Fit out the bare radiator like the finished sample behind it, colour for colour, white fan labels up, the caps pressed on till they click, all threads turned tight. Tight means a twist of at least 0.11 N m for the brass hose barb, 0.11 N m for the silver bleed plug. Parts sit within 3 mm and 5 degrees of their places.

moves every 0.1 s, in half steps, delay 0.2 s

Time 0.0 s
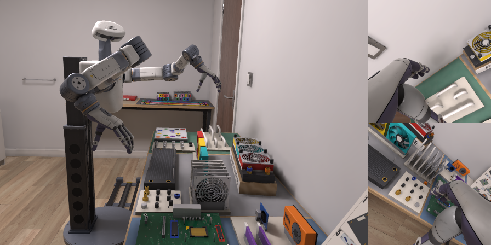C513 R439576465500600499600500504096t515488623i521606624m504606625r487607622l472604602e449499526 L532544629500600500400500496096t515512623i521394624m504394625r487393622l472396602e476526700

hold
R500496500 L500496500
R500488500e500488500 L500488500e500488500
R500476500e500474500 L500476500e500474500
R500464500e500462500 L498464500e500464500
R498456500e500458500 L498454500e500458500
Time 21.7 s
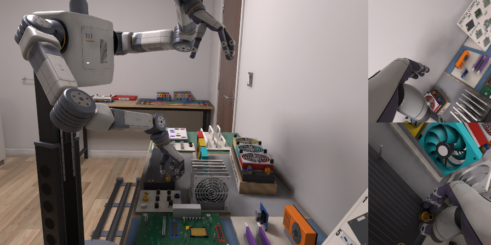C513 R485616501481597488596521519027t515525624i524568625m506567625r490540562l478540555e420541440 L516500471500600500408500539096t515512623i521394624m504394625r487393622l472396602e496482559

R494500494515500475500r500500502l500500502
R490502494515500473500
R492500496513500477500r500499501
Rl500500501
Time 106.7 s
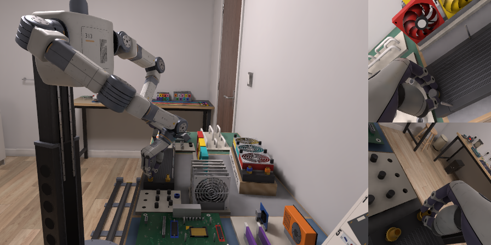C513 R467615502489599496420489440000t515540624i526556625m507547623r490543556l478542551e443533468 L469616599498600499400498496012t516469624i524442625m507442626r490457556l478458551e455515663

Lt501478492i498508497m499512494
Rt503513495i496489496m499496498 Lt501483495i499506498m499509496
Rt501505499i499496499m500499500 Lt500494499i500502500m500503499
Rt500499500i500501500m500501500 Lt500501500i500499500m500499500
Rt500497500i501503500m501503500 Lt500503500i500497500m500497500
Rt500495500i500505500m501505500 Lt500505500i500495500m500495500
Rt500487500i501511499m501517501r500500503l501498502 Lt500505500i500492500m500491500r500502504l500501504
Rt500485500i499512499m500522502r500499504l501497503 Lt500502500i500494500m500494500l500501503
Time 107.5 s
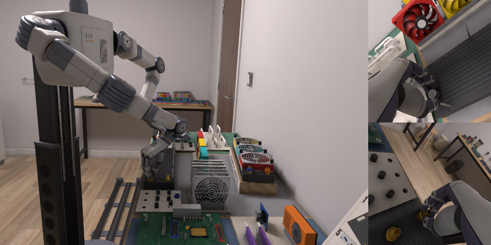C513 R467615502489599496421489440002t515537624i526559626m507549622r490543556l478542551e443533468 L469617599498600498400498496019t515473624i524439625m506439626r490457556l478458551e455516663

Rt500492501i498506500m500522502r500498507l500498505 Lt500499500i500497500r500502506l501502506
Rt500499500i498500500m498510501r500499504 Ll500500503
Rm499499501r500501503l501500503 Lr500500504l500500503
R500502500502500498500t500502500m500494501r500500502l501500502 Lr500500502l500500502
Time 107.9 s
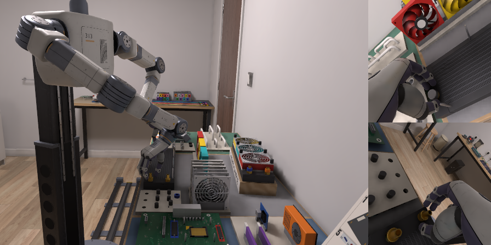C513 R467615501489599496421489440031t515525624i524569625m507573625r490541562l478539556e443533468 L469616599498600499400498496026t515474624i524433625m506433626r490460562l478460556e455516662

R498506498503500488500r500500502 L498500500502500498500r500500502
R496510496507500480500l500500502 L494500500504500496500r500500502
R496508496505500484500r500499501 L494500500502500496500l501500501
Rr500499501
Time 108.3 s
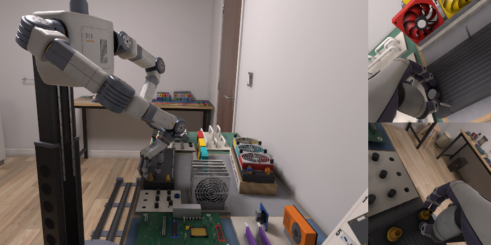C513 R467616501497600499420497440026t515526624i524567625m507567625r490541565l479539558e442533464 L469617599499600500400499496026t515474624i524433625m506433626r490460565l478460558e455516662

R502500500r500499501
R502500500 Ll500501501
hold
hold
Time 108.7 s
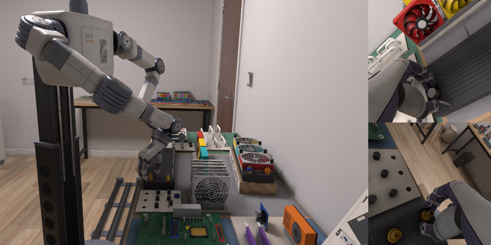C513 R467617501500600500420500440026t515526624i524567625m507567625r490540566l479539559e442533463 L469617599500600500400500496026t515474624i524433625m506433626r490459566l479461559e454517662

hold
hold
Le482506507
Le474508509
